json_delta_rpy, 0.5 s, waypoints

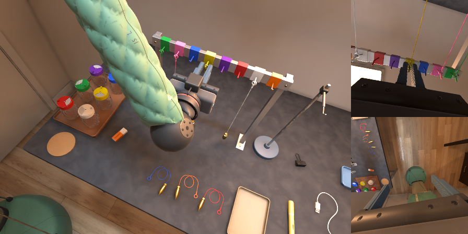R 542 42 568, 0 0 -100, 0 -100 0, 110. L 781 621 348, 12 99 -5, -99 12 0, 12. Camera 801 221 714, -11 53 -84, 96 29 5

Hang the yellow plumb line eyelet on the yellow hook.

{"right": {"position": {"x": 0.2, "y": -0.2, "z": 0.0}}, "left": {"position": {"x": -0.2, "y": -0.1, "z": -0.2}, "grip": 0.23}}
